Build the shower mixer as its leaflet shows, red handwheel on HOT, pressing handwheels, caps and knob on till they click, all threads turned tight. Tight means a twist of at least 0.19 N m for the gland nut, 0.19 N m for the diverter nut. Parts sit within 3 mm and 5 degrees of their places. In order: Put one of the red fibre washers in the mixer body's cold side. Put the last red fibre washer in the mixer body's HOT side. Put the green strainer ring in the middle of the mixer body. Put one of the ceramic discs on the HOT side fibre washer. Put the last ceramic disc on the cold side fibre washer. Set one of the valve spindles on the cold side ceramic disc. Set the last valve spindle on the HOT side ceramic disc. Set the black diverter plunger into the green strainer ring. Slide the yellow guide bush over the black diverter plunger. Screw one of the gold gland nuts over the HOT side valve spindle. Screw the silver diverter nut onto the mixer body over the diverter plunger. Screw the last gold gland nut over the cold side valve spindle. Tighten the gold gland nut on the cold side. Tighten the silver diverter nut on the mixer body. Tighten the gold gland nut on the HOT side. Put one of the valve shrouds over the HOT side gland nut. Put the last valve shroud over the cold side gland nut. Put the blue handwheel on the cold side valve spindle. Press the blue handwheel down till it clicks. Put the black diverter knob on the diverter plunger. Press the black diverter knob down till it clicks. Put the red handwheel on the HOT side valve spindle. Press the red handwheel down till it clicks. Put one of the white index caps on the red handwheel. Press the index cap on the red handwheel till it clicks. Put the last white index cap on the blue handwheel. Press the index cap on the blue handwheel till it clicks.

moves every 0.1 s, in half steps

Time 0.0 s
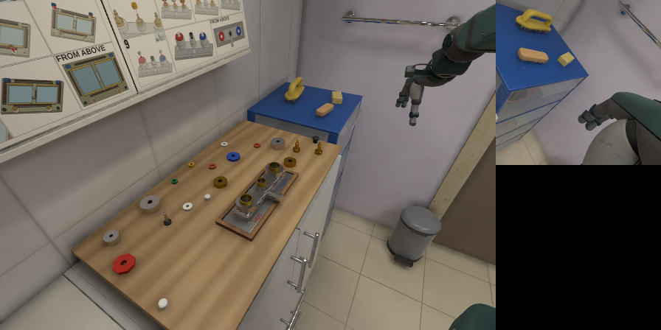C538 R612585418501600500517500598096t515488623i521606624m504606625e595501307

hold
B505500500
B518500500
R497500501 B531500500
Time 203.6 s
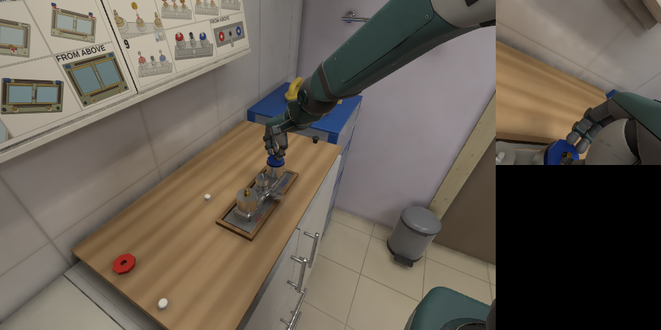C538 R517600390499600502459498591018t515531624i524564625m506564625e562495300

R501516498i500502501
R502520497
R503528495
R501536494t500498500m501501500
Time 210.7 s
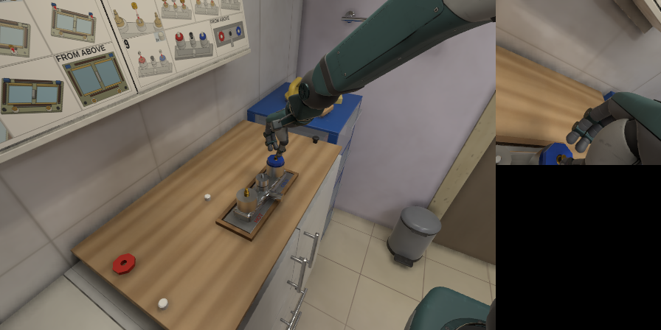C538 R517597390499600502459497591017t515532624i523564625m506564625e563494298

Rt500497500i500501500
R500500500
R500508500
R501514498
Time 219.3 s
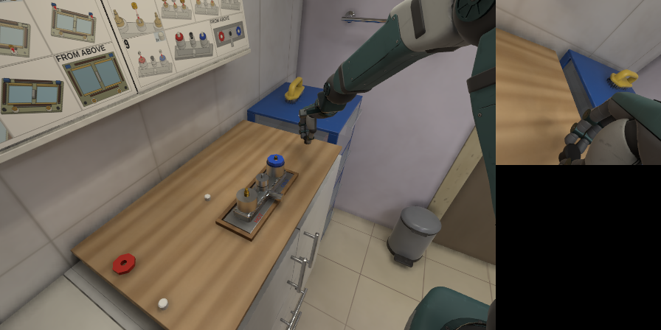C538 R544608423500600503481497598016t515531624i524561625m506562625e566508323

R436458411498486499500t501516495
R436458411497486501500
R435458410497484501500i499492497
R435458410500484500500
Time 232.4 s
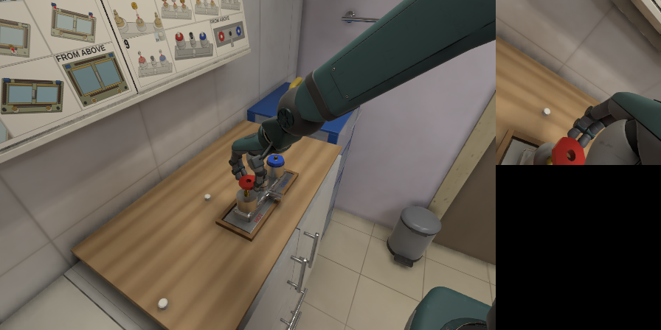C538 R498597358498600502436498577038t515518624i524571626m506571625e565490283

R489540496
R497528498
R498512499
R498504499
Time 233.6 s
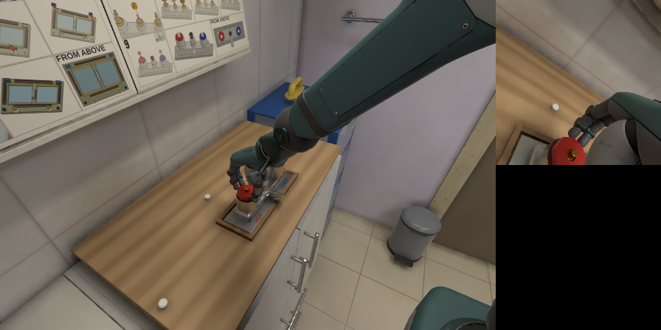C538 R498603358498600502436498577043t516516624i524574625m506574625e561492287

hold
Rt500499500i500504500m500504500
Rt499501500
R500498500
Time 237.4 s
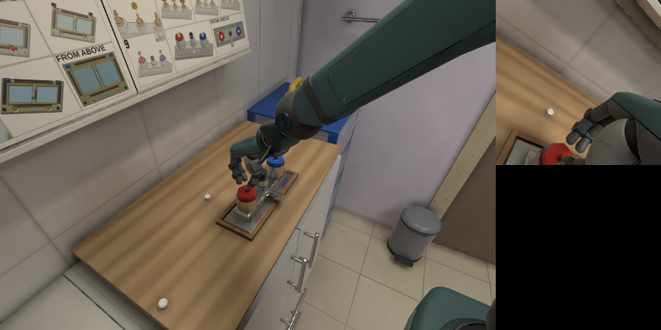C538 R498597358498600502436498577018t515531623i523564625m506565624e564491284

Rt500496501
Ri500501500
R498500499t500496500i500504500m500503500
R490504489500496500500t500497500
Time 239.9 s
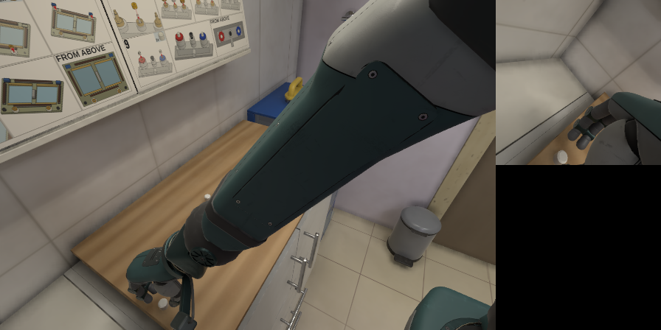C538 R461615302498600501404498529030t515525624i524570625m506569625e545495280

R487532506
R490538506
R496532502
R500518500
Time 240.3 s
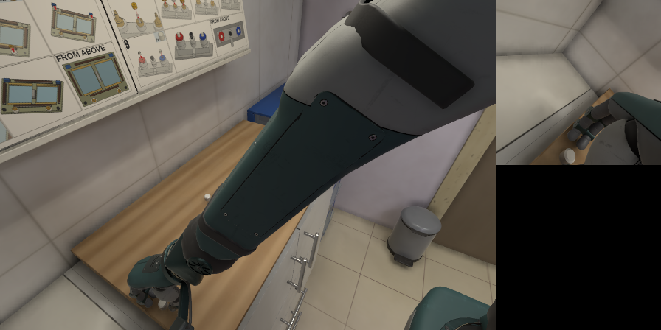C538 R460621303498600501404498530030t515525624i524570625m506569625e539498282

R500508500
hold
Rt500504500i500495500m500496500
hold
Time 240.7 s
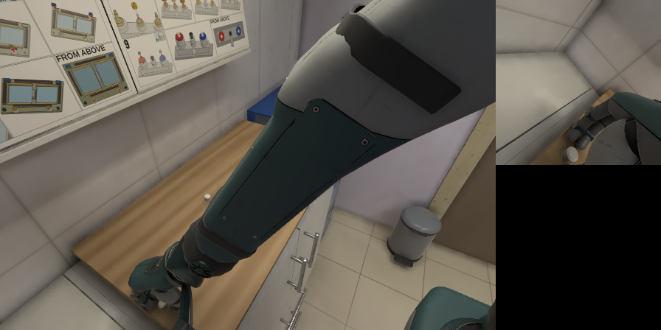C538 R460622303498600501405498530029t515525624i524569625m506568625e538498282

Ri500495500m500496500
Rt500504500i500495500m500496500
Ri500495500m500496500
Rt500504500i500495500m500496500
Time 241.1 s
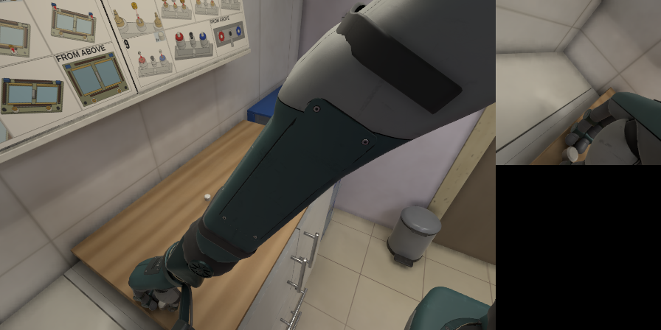C538 R460622303498600501404498530018t515529624i524561625m506562625e538498282

Rt500504500i500495500m500496500
Rt500504500i500495500m500496500
Rt500505500i500495500m500496500
Rt500503500i500494500m500496500
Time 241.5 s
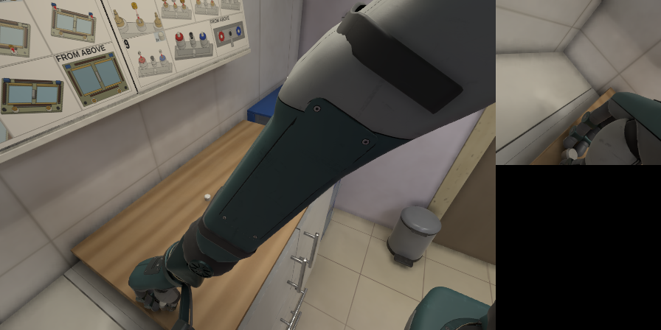C538 R460622303498600501404498530012t515531625i524557626m506558625e538498282

Ri500499500m500499500
Rt501507498i499497499m500498499
Rt501512496i498496497m500496497
Rt501515495i498494497m499495497
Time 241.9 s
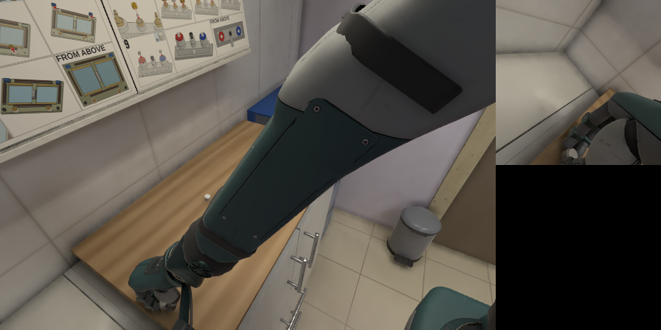C538 R460622303498600501404498530010t515532624i524556626m507558625e538498282

hold
Ri499492498m499494498
Rm500494498
hold
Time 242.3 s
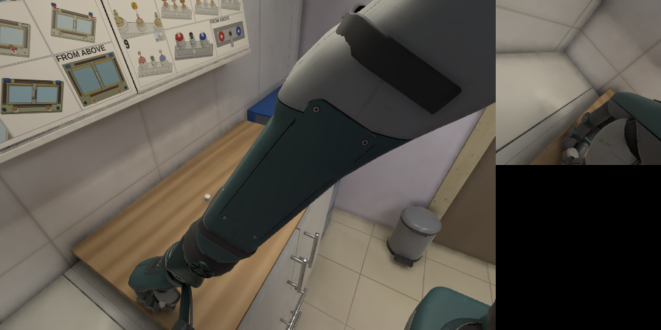C538 R460622303498600501405498530008t515533624i524555626m506557625e538498282

hold
R499490502
R503480506500502500500
R516474524500508500500
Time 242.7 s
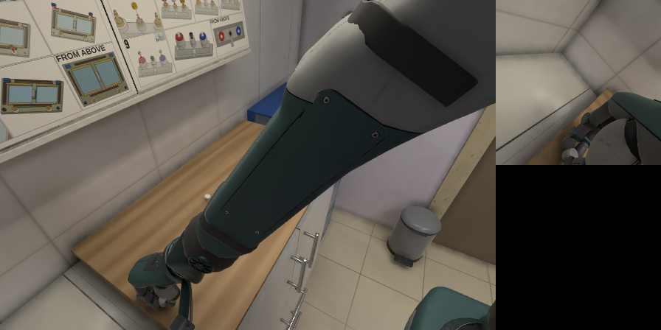C538 R460620304498600501405498531008t515533624i524555626m506558625e540498282

R531474542500512500500
R544470559500518500500
R552464573500522500500
R559462581500524500500
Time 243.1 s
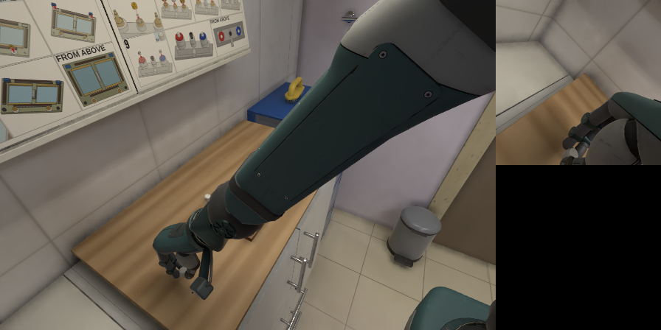C538 R469613316498600501410498543008t515533624i524555626m506558625e548494282

R561462582500524500500
R562460583501524498500
R563460586501526498500
R563460586501526498500
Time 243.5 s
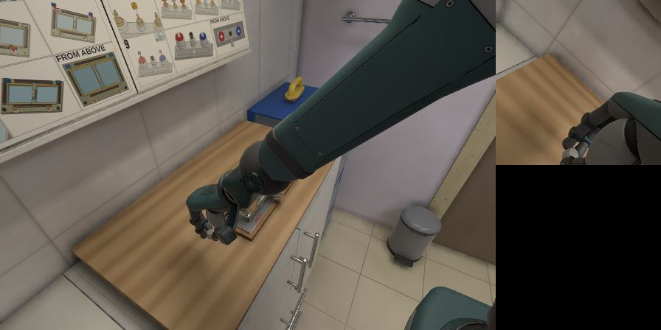C538 R481605332498600501419498558008t515533624i524555626m506558625e558491282

R563460586501526498500
R564460584501526498500
R562462583501526498500
R560464580503524499500
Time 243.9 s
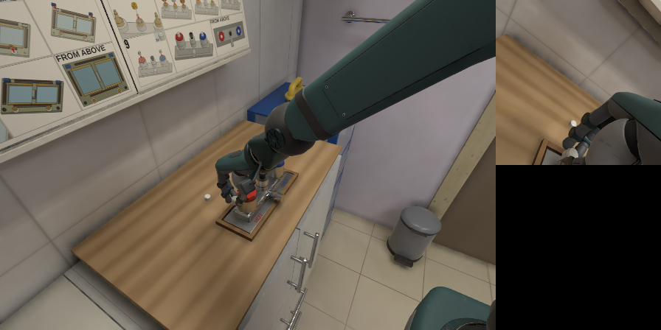C538 R492598346498600501429498570008t515533624i524555626m506558625e565490281

R552468573503520499500
R542474555501516498500
R529482538501510498500
R517492519
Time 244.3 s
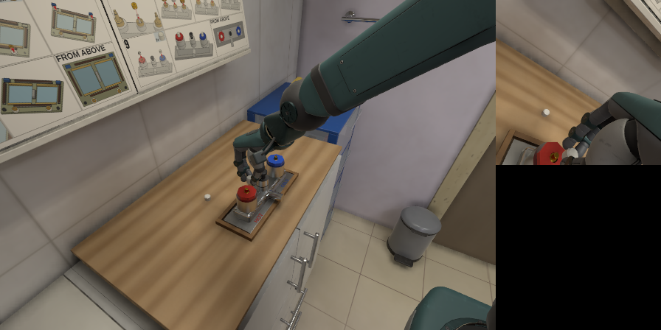C538 R500593358498600502437498578008t515533624i524555626m506558625e567490281

R508496510
R502500504500502500500
hold
R500500500t501512497i498492497m500493497
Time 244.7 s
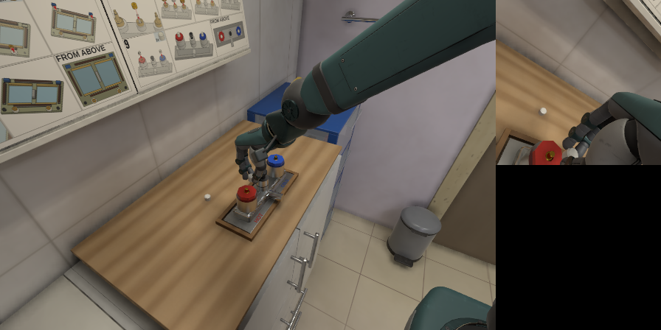C538 R501593358498600502438498578008t515533624i524555626m506558625e567490281

R498500499
R492508498500498500500
R486518496500496500500
R484526495
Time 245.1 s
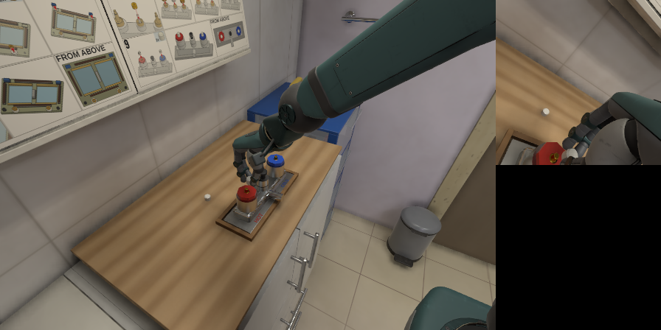C538 R499595358498600502437498577008t515532624i524555626m506557625e566490282

R486530496500496500500
R490526497
R497516498
R498508499
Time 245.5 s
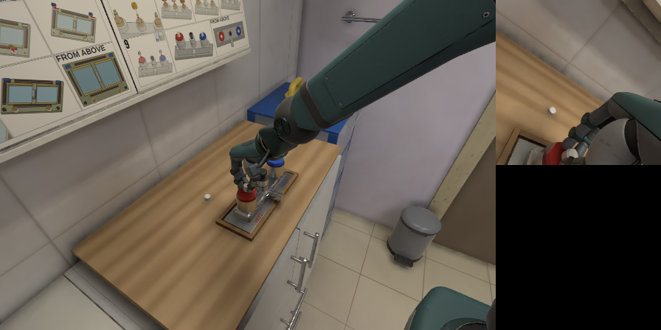C538 R498600358499600502436498577008t515532624i524555626m506557625e563491285

hold
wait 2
R501502498
R501506498t501510497i498494498m500496498
R500506500t500503499i499498499m500499499
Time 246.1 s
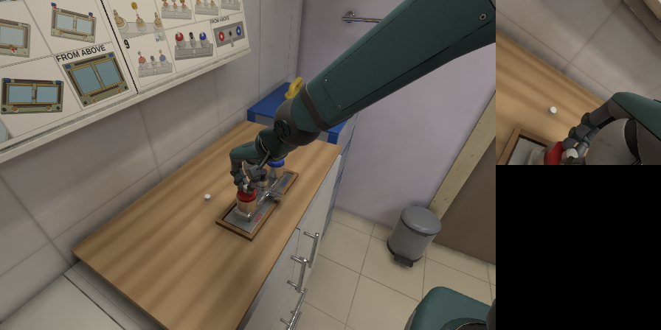C538 R497600358499600502436498577008t515532624i524555626m506557625e563491286

Rt500499500i500501500m500501500
Rt500497500i500503500m500503500
Rt500495500i500505500m500505500
Rt501491500i500514500m500510500
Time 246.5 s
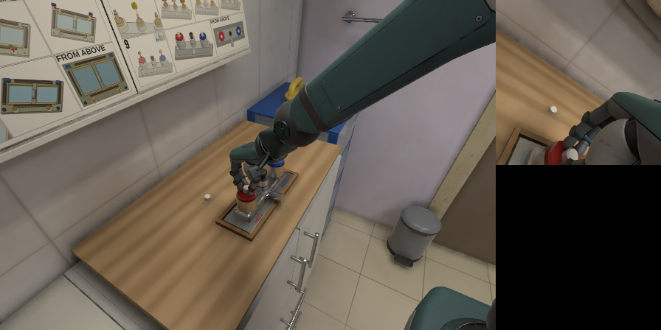C538 R497601358499600502436498577015t514529625i524558626m507560625e563491286

Rt501495500i500511500m500508500
Rt500499500
Ri500501500
hold
R500496500t500501500
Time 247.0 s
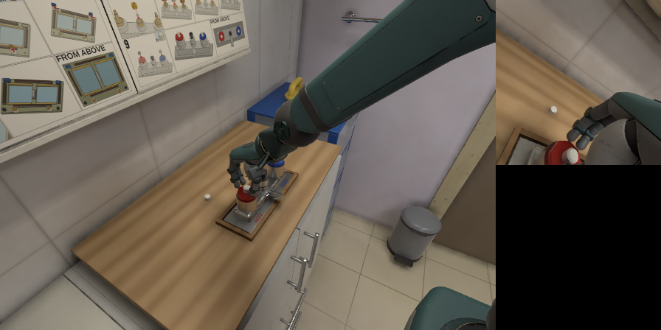C538 R497601358499600502436498577028t515525625i524568626m507568625e563491286

R497484501
R494472506
R486476515
R482492522
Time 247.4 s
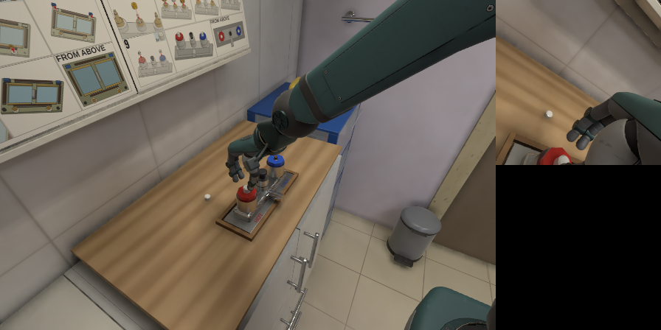C538 R497597359498600502436498577027t515526625i524568626m507568625e563491285

R487506518
R495512509
R499516502
R501520498
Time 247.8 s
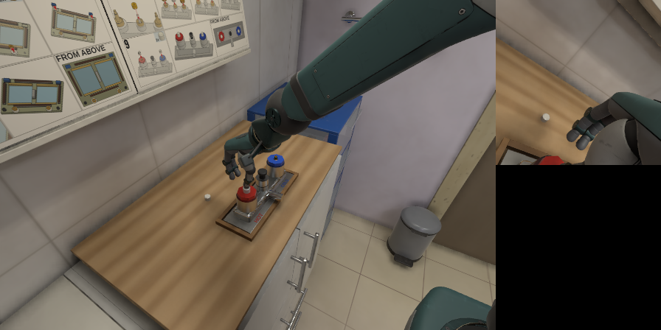C538 R494598362499600502436498577027t515526625i524568626m507568625e561492288

R503526499
R502530501
R502530501
R502528501502500501500
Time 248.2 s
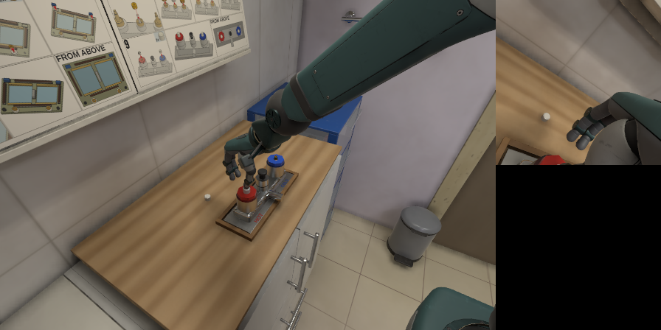C538 R495598362499600501436498577027t515526624i524568626m507568625e561492288

R501514498502500501500
R499496497t500499501
R502480497
R506470494
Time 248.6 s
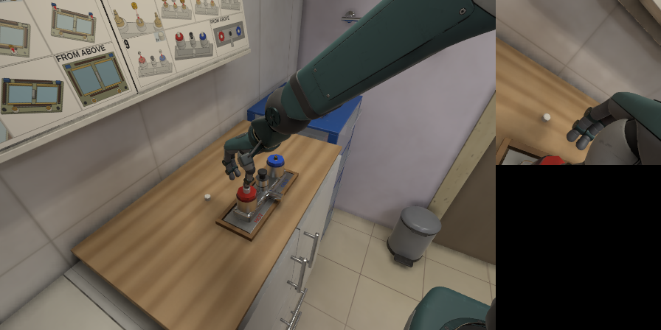C538 R495597361499600501436498577027t515526625i524568626m507568625e562492286

R507476492
Rt500501500
hold
hold
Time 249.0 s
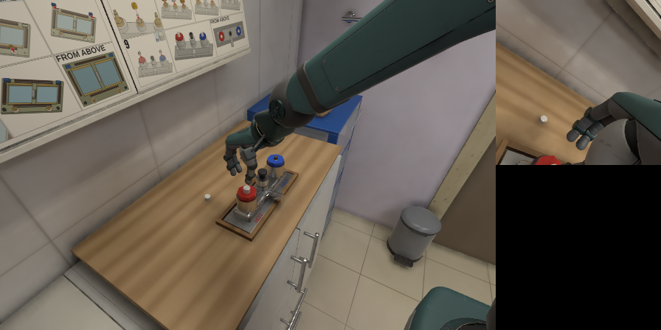C538 R495594360498600502436498577027t515526625i524568626m507568625e564491284

R492492505t500499499i500502499m500501500
R483490509500498500500
R465516516500496500500i500502500
R448546525500494500500t500499500
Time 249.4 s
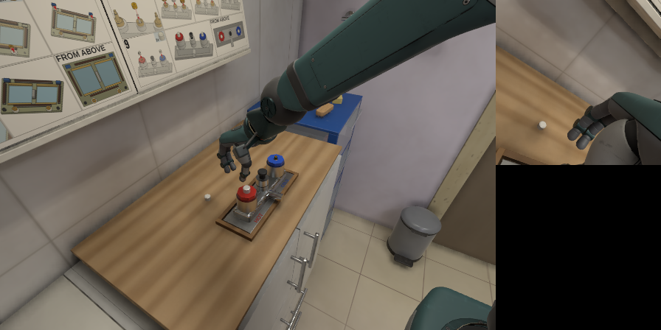C538 R491595363499600502435498576030t515525624i524570625m507569625e562492287

R434568529500494500500
R429572530500494500500
R433570528502494501500
R437562523502494501500
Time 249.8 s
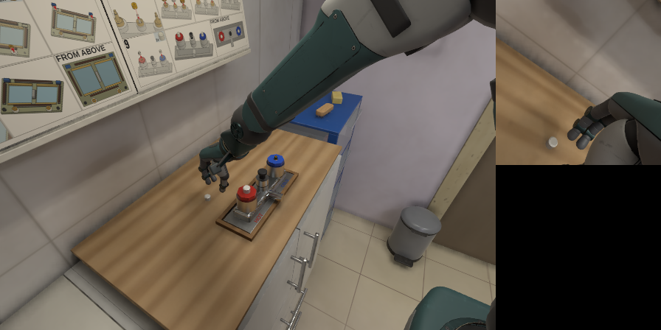C538 R477609369499600502431498572030t515524624i524570626m507569625e548499300

R451546515
R466530510502498501500
R484514504
hold
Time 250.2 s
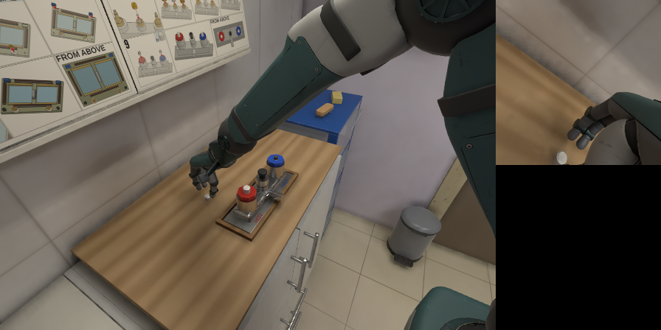C538 R471615371498600502430498571030t515524624i524570626m507569625e541504305

R498500499500500500500
hold
hold
R498516503
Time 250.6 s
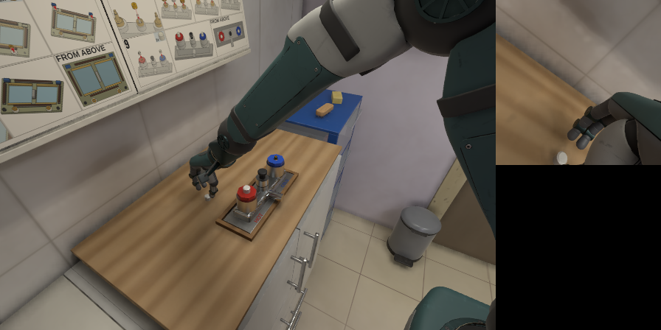C538 R471615371498600502430498571030t515524624i524570626m507569625e541504305

R495530509
R495538509
R498532503
R500520500
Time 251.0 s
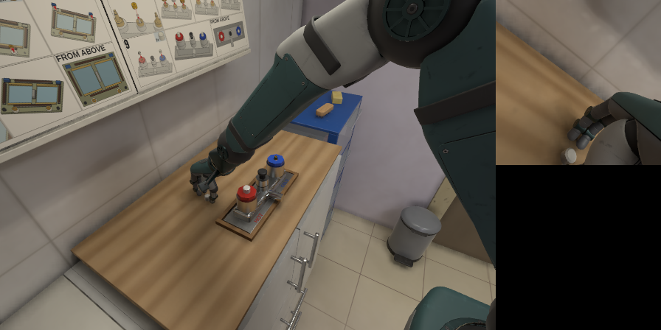C538 R471622373499600502430498571030t515524624i524570626m507569625e538508309

hold
hold
Rt500504500i500494500m500495500
hold
Rt500504500i500494500
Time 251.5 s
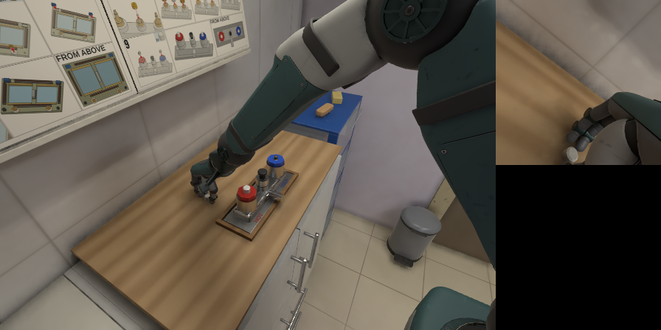C538 R471622372498600502430498571023t515527624i524565626m507565625e538508309

Rt500504500i500494500m500495500
Rt500504500i500494500m500495500
Rt500504500i500494500m500495500
Rt500504500i500494500m500495500
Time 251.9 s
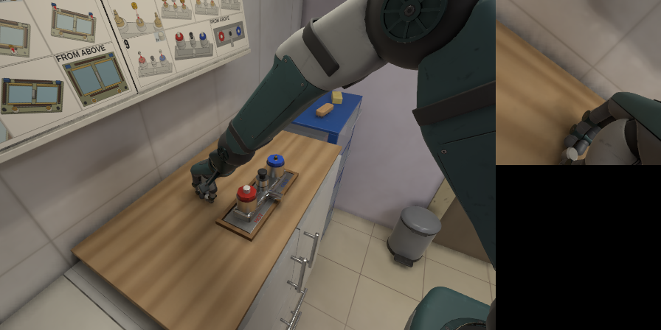C538 R471622372498600502430498571013t515531624i524558626m507560625e538508309

Rt500504500i500494500m500495500
Rt500499500i499493500m500495500
Rt500503499i499497499m500499499
Rt501509497i498496497m499498498
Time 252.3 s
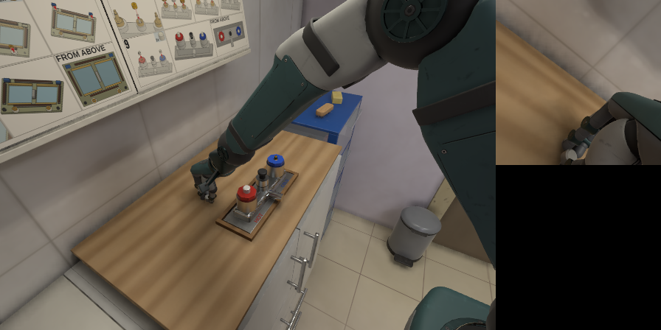C538 R471622373498600502430498571011t515530625i524554627m507557625e538508309

Rt501515496i498495497m499497498
Rt501514496i499496497
Rt501509498i499496498
hold
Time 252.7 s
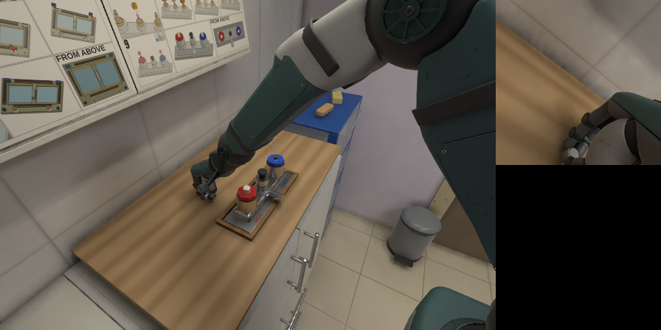C538 R471622373498600502430498571009t515533624i524555626m506558625e538508309

hold
R502490501
R510478503500502500500
R530468516500508500500
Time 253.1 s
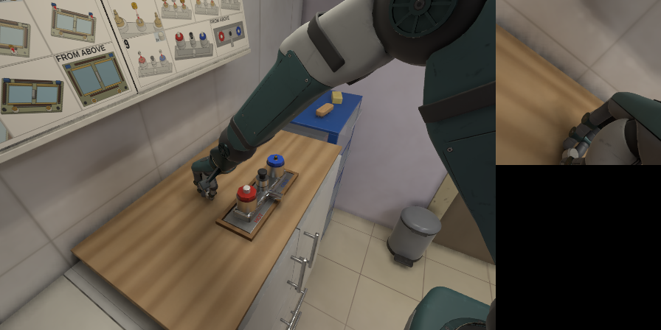C538 R472619373498600502431498572009t515533624i524555626m506558625e539507308

R554464527500512500500
R575458538500516500500
R588450540500518500500
R597448541500520500500
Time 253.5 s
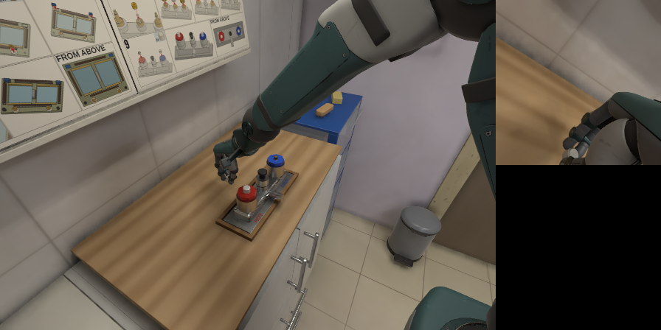C538 R487610380498600502440497580009t515533624i524555626m506558625e548502306

R599446537500520500500t500510497i499495498
R601448534500522500500t500511497i499494498m500495498
R603448531500520500500t500512496m500494497
R600450527499520497500
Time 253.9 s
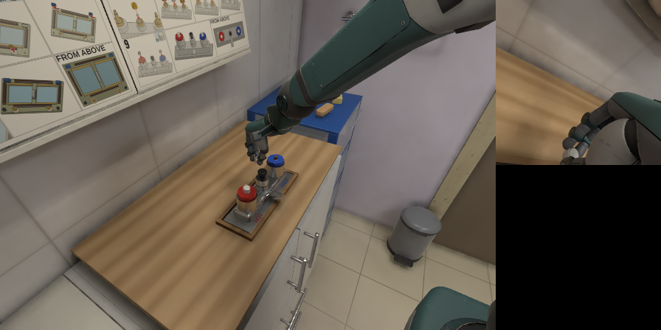C538 R504601386498600502451497587008t515533624i524555626m506558625e558496301

R592452522499518497500i498494497
R571464514500514500500
R549476508500510500500
R525488505
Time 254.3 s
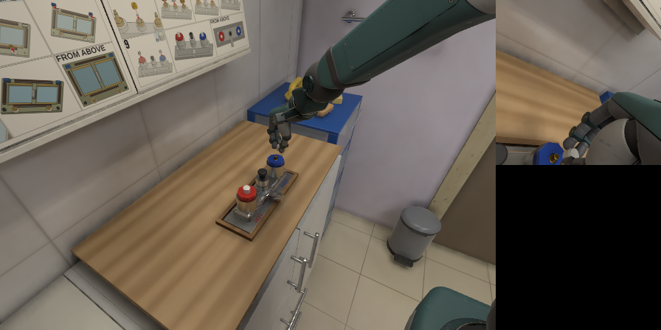C538 R519593389498600502460497592008t515533624i524555625m506557625e564493295

hold
R503500502
hold
hold
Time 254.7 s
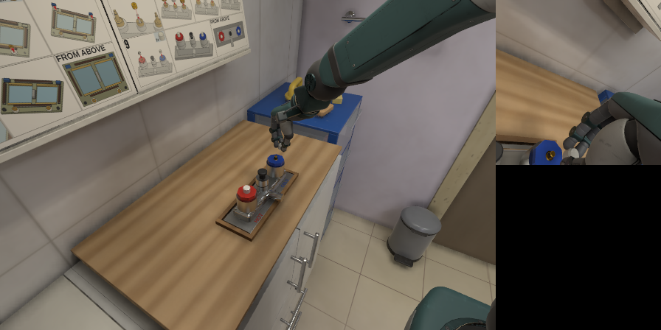C538 R520593390499600502461497592008t515533624i524555625m506557625e565493295

R491508499500498500500
R484518500500496500500
R484526500
R486528501500498500500
